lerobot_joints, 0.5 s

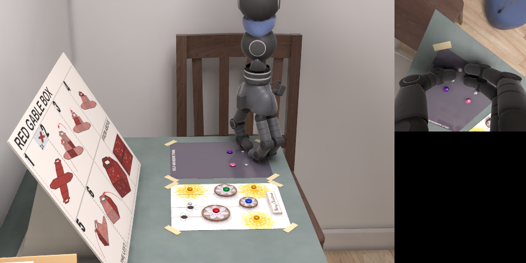R joints -11 116 -26 131 -45 -2 47, 401 -590 803, 0 0 -100, 18 98 0, 14, tips 0 -19 159, 15 18 160, -15 18 160. Torso joints 638. Base. Camera 1353 212 1426, -63 -66 -42, -73 69 1
{"j1.pos": -10.8, "j2.pos": 116.2, "j3.pos": -26.4, "j4.pos": 131.1, "j5.pos": -45.2, "j6.pos": -2.5, "j7.pos": 46.6, "grip.pos": 9, "thumb_x.pos": 0.0, "thumb_y.pos": -19.0, "thumb_z.pos": 158.6, "index_x.pos": 15.2, "index_y.pos": 17.7, "index_z.pos": 160.1, "middle_x.pos": -15.2, "middle_y.pos": 17.6, "middle_z.pos": 160.0, "t1.pos": 638.3, "forward.pos": 0.0, "left.pos": 0.0, "turn_left.pos": 0.0}

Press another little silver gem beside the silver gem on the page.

{"j1.pos": -10.9, "j2.pos": 116.1, "j3.pos": -26.4, "j4.pos": 131.1, "j5.pos": -45.2, "j6.pos": -2.5, "j7.pos": 46.6, "grip.pos": 0, "thumb_x.pos": 0.0, "thumb_y.pos": -11.7, "thumb_z.pos": 158.5, "index_x.pos": 15.2, "index_y.pos": 7.8, "index_z.pos": 159.9, "middle_x.pos": -15.2, "middle_y.pos": 7.7, "middle_z.pos": 159.8, "t1.pos": 638.2, "forward.pos": -0.1, "left.pos": -0.1, "turn_left.pos": 0.0}
